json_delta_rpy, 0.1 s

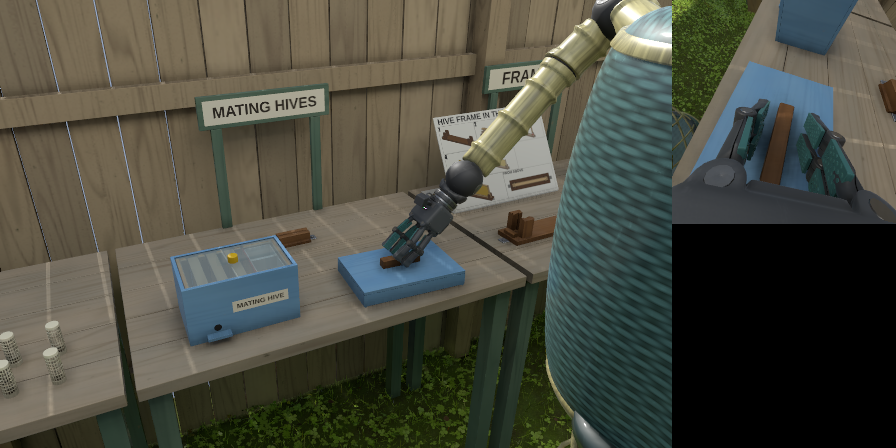R 652 -168 927, 27 67 -70, 93 -37 -1, 48. Base. Camera -78 685 1553, 67 -60 -44, -67 -74 -2

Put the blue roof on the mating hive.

{}
